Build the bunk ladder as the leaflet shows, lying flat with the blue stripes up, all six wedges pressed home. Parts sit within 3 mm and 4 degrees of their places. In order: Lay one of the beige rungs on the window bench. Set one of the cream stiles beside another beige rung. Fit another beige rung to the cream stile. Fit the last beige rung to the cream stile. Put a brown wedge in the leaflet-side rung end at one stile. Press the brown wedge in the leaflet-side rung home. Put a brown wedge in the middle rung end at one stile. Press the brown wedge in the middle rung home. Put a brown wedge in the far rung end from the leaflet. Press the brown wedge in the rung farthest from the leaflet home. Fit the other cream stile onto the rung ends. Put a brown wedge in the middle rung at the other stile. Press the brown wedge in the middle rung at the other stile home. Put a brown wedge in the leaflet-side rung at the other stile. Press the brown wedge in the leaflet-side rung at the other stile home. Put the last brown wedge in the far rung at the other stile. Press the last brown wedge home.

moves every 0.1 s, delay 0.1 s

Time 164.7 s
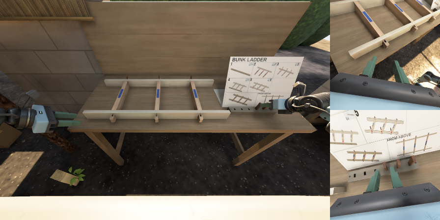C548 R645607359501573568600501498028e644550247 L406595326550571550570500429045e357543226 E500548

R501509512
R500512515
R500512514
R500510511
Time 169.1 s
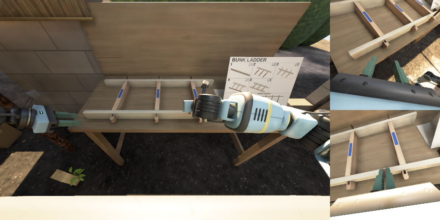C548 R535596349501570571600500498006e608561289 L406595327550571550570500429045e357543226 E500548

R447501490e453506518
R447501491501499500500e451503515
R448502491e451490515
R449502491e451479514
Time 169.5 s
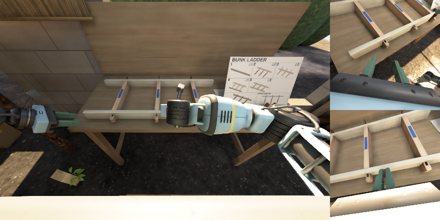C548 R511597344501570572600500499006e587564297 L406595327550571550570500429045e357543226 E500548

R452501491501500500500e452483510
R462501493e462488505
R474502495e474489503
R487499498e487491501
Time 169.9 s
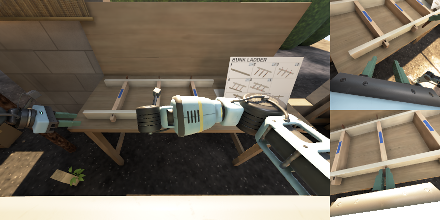C548 R490598341501569573600499499006e565555302 L406595327550571549570500429045e357543226 E500548

Re497497500
hold
hold
R504500510
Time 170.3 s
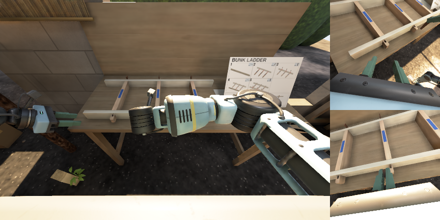C548 R488598340501569573600500499006e564555302 L406596327550571550570500429045e357543227 E500548

R509500521
R511502527500501501500
R511505526
R507510516
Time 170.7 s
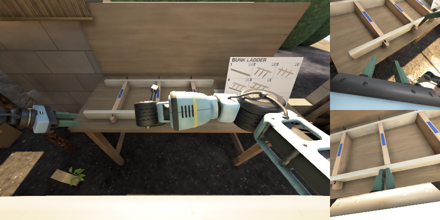C548 R491599349501569572600500498006e567555302 L406595327550571550570500429045e357543226 E500548

R502514506
R500513501
R500511499
R500512500
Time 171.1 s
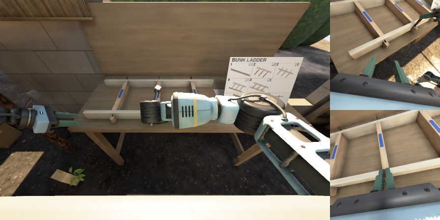C548 R493604352501569573600500498006e568557301 L406595327550571550570500429045e357543226 E500548

R500514501
R501517502
R501519503
R501514502
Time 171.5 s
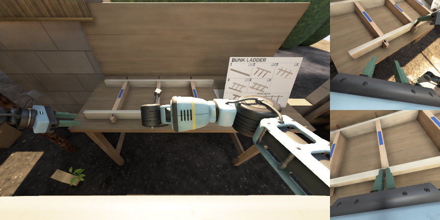C548 R492608353501568573600501498006e567560301 L406595327550571550570500429045e357543227 E500548

hold
R501506501
hold
R501505501499500500513
R501503501
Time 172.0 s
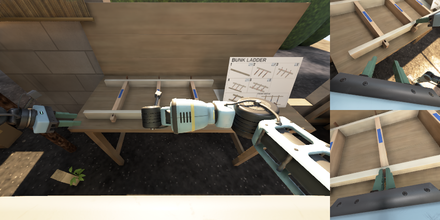C548 R492610353501568573600501498006e567561301 L406595327550571550570500429045e357543227 E500548

R500499500
R499489499
R500484498e500488503
R500482498
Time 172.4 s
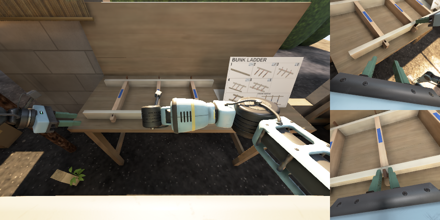C548 R492609352501569572600501498019e567560301 L406595327550571550570500429045e357543226 E500548

R500484498
R500489499
R501494500
hold
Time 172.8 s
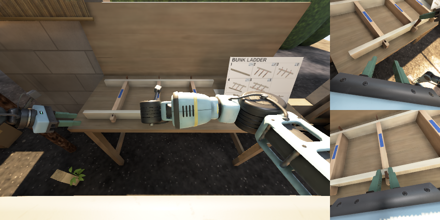C548 R492602352501569573600501498019e568556302 L406595327550571550570500429045e357543226 E500548

hold
R500500500500500500481
hold
hold
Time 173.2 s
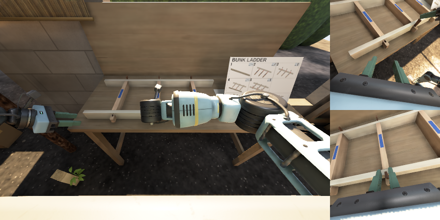C548 R493602352501569572600501498014e568556302 L406595327550571550570500429045e357543226 E500548

hold
R500501500
R500504500
R500507500
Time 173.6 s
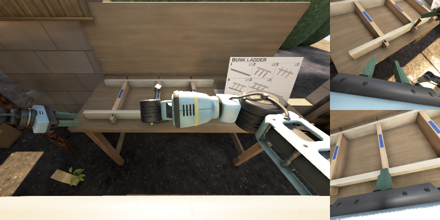C548 R493602352501569573600501498000e568556302 L406595327550571550570500429045e357543226 E500548

R499510503
R500512505
R501514503
R501517502
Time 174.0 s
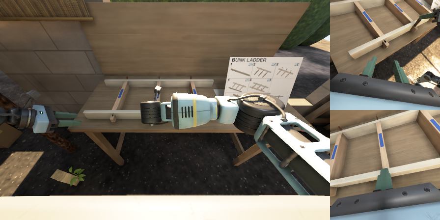C548 R492605353501568573600501498000e567558302 L406595327550571550570500429045e357543227 E500548

R500518501
R501520501
R501519501
R501520501
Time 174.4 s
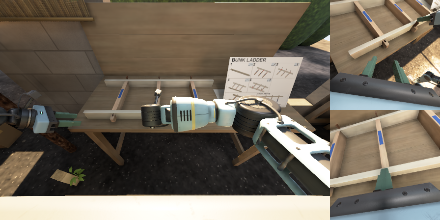C548 R492608353501568574600501498000e567560301 L406595327550571550570500429045e357543227 E500548

R501521501
hold
hold
hold
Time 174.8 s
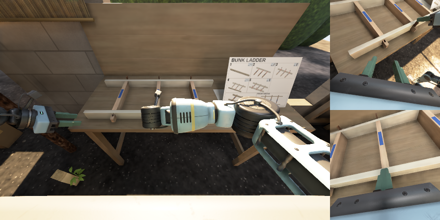C548 R492608354501566575600501498000e567560302 L405595327550571550570500429045e357543227 E500548

R501510500
R502500499
R509492498
R519484497498500500528
R534483497498500500500e533485500
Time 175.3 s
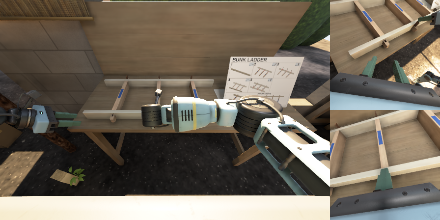C548 R495606352501569573600501498000e572558301 L406595327550571549570500429045e357542226 E500548

R547488499497500500500
R553492501497500500500
R554496502498500500500
R554498502498500500500e549492485
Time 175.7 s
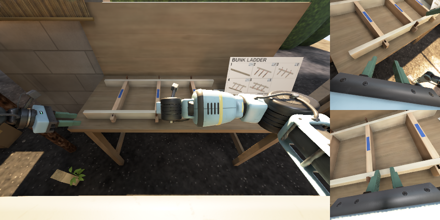C548 R512601352501571571600501498028e587554299 L406595327550571550570500429045e357543226 E500548

R554499502498500500500
R554500503498501500500
R555501503497501499500
R555501503e541492473
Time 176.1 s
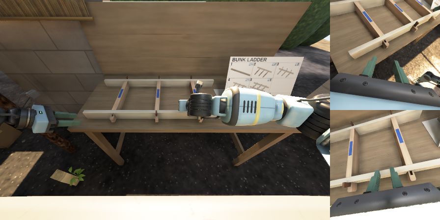C548 R536600353501572569600501498028e608551291 L406595327550571550570500429045e357543226 E500548

R554502503498500500500e538491471
R554502503498500500500e535494470
R554503503498500500500e532495469
R554503503498500500500e528496469
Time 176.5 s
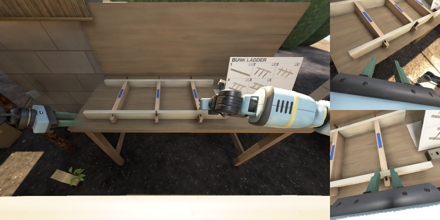C548 R563601354501575566600500498028e628548275 L406595327550571549570500429045e357543226 E500548

R554503504498500500500e524496470
R554505503498500500500e521495472
R554504503498500500500
R554503504498500500500
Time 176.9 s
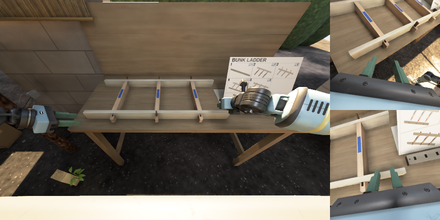C548 R584602355501576565600500498028e636546265 L406595327550571550570500429045e357543226 E500548

R554503504498500500500
R554504504498500500500
R554504504498500500500
R554504504498500500500e506496487
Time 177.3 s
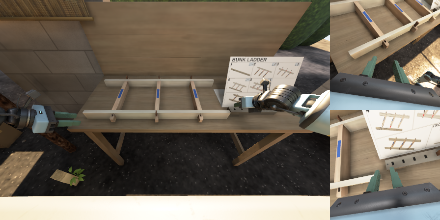C548 R610603357501579562600501498028e642545253 L406595327550571550570500429045e357543226 E500548

R554505503498500499500e504496491
R555504504498500499500
R554505504498500500500
R554504504498500500500
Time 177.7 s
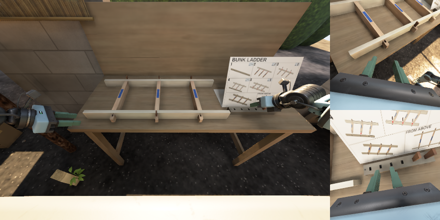C548 R631605358501580560600500498028e643545251 L406595327550571550570500429045e357543226 E500548

R551504503
R540503503499500499500
R527502502499500499500
R513501501
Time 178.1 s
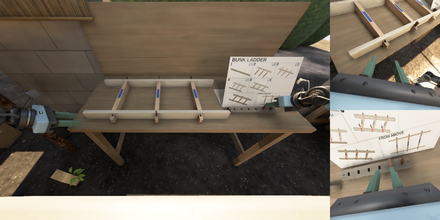C548 R653607359501582558600500498028e643546252 L405595327550571550570500429045e357543226 E500548

hold
R500500500
hold
R500501501500500500493
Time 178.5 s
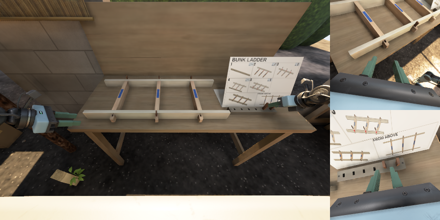C548 R656607359501582558600500498028e642547253 L406595327550571550570500429045e357543226 E500548

R500504506
R500508512
R499511515499501500500
R499512514
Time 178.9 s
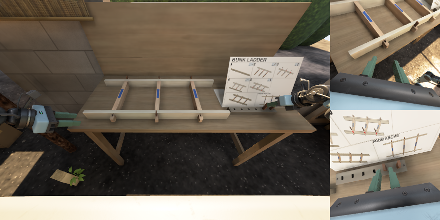C548 R656610363501582557600500498021e639549259 L406595327550571550570500429045e357543226 E500548

R500511511
R501509507
R500506503
hold
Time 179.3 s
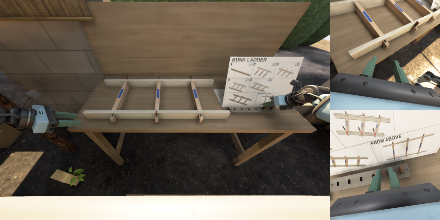C548 R656614367501582557600500498021e637551263 L406595327550571550570500429045e357543226 E500548

R500500500
R501500500500500500479
hold
hold
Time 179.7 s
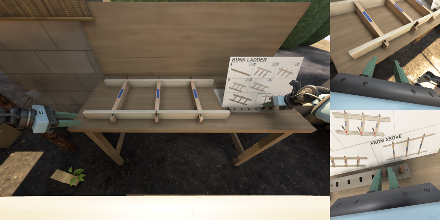C548 R656614367501582557600500498007e636551263 L406595327550571550570500429045e357543226 E500548

hold
hold
hold
R500490500
R499479500
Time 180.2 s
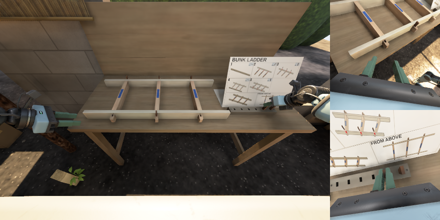C548 R656614367501582557600500498006e636551263 L406595327550571550570500429045e357543226 E500548

R494472499e505484493
R486471497
R472475493501500500500
R458482489
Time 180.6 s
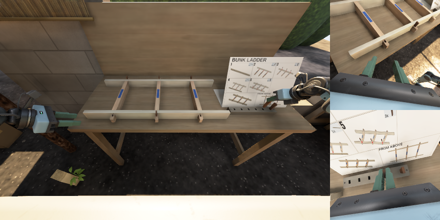C548 R652602366501582557600500498006e639546260 L406595327550571550570500429045e357543226 E500548

R452488487
R450492487
R449495487501499501500
R449497487
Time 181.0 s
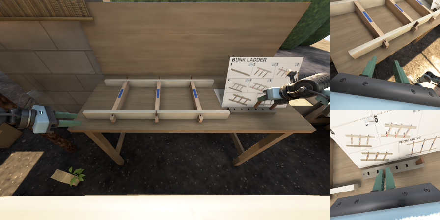C548 R631597361502581558600500498006e642542254 L406595327550571550570500429045e357543226 E500548

R450499486
R449499487501500500500e498497505
R449500487e496497509
R450501487e495499511
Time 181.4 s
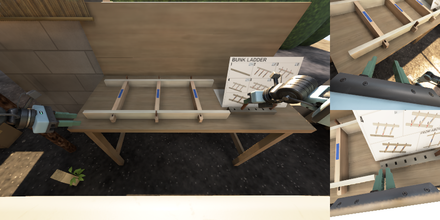C548 R608596355501580560600500498006e642542254 L406595327550571549570500429045e357542226 E500548

R450501487e492500516
R450502487500499500500e490501518
R449502487501499500500e488501521
R450503487
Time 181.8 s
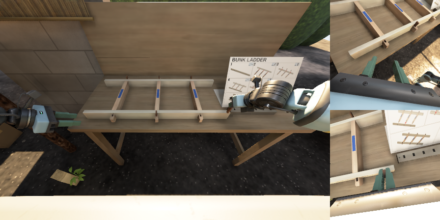C548 R586597349501580560600500499006e639542260 L406595327550571550570500429045e357543226 E500548

R450503486
R450501487501500501500
R451503487
R453503488e475504528
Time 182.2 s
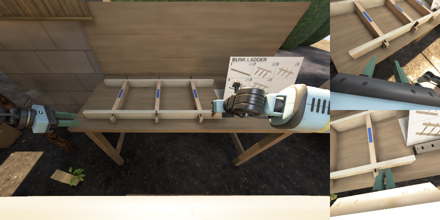C548 R564598344501579561600500499006e632543271 L406595327550571550570500429045e357543226 E500548

R463502491e478500523
R475501493501499500500
R488501496
R497501499500500500500
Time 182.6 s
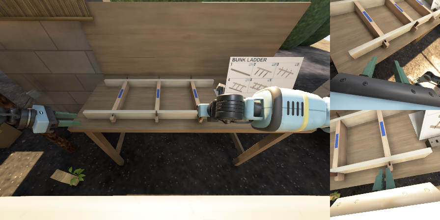C548 R550599340500579562600500500006e622545281 L406595327550571550570500429045e357543226 E500548

hold
hold
R505499510
R509499520500501500500
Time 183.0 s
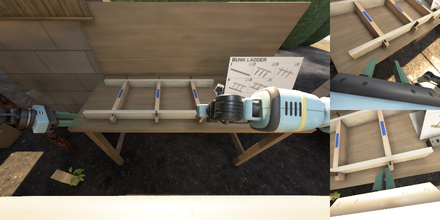C548 R550599340500579562600500499006e622545281 L406595327550571550570500429045e357543226 E500548

R511501525
R511504524500501500500
R507509515
R502514505e497504502
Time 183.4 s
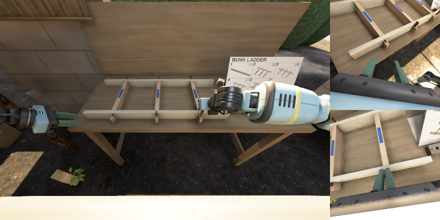C548 R555600351501579561600500498006e622545281 L406595327550571550570500429045e357543226 E500548

R500514501
R500511500501500500500
R500512500
R500513501
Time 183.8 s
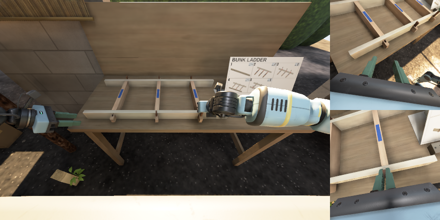C548 R555605351501578562600500498006e621548282 L406595327550571550570500429045e357543226 E500548

R501516501
R501517501
R501513501
hold
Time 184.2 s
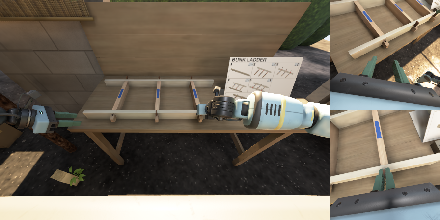C548 R555610352501578562600500498006e621550282 L406595327550571550570500429045e357543227 E500548

hold
hold
R500501500499500500513
R500499500
R500492499
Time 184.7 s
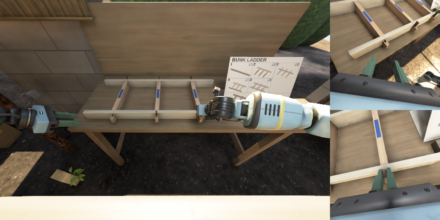C548 R555610352501579562600500498017e620551282 L406595327550571549570500429045e357543226 E500548

R500485499
R501483499e501490500
R501484499e501489500
R500489499
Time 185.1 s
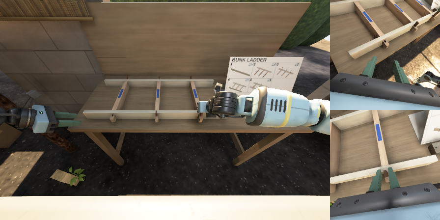C548 R555604351501579562600500498019e621548282 L406595327550571550570500429045e357543226 E500548

R500494500
hold
hold
R500500500500500500481
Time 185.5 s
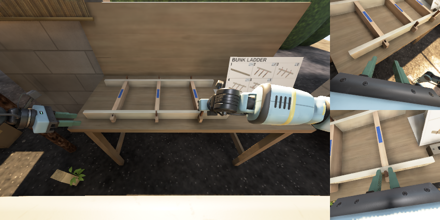C548 R555602351501579562600500498019e621546282 L406595327550571550570500429045e357543226 E500548

hold
hold
hold
R500501500
R500504500
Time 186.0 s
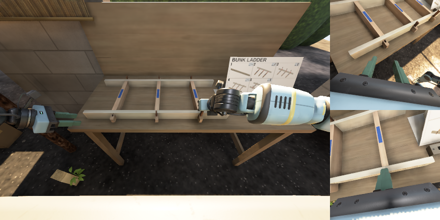C548 R555602351501579562600500498000e621546282 L406595327550571550570500429045e357543226 E500548

R500507500
R500510502
R500512505
R500515504
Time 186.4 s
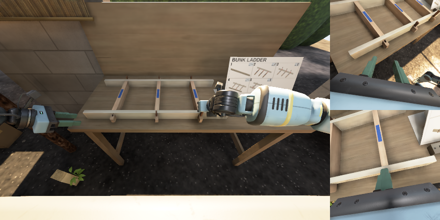C548 R555604352501579562600500498000e621548282 L406595327550571550570500429045e357543226 E500548

R501520502
R501523501
R501521500
R501520500
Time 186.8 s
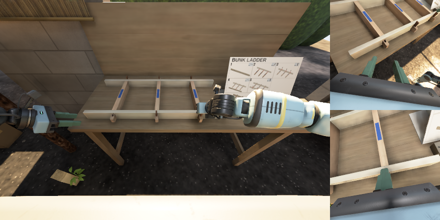C548 R555608353501578563600501498000e621550282 L406595327550571550570500429045e357543227 E500548

hold
hold
hold
R501509500e497497503
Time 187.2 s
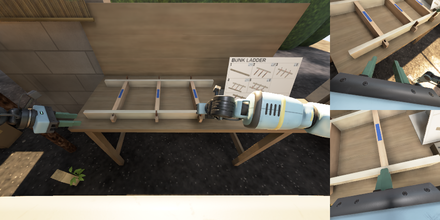C548 R555608353501577564600500498000e621551283 L406596327550571550570500429045e357543227 E500548

R502499499
R507490498498500500500
R516482498500500500528
R531481499
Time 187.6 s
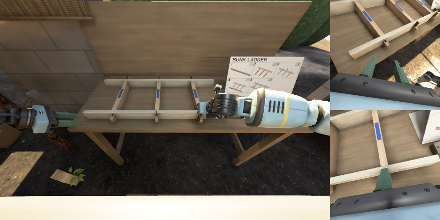C548 R557605352501578562600500498000e623547280 L406595326550571549570500429045e357542226 E500548

R544486500501500500500
R551492502e528492468
R553496504501500500500e525493468
R553499504e521495470
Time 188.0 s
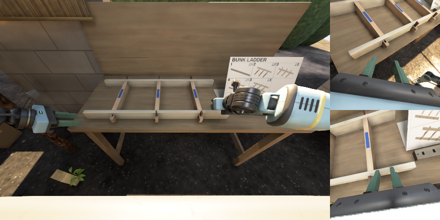C548 R573600352501578563600500498028e632544270 L406595327550571550570500429045e357543226 E500548

R553501504501500500500
R553501504
R553503504501500500500
R552503505
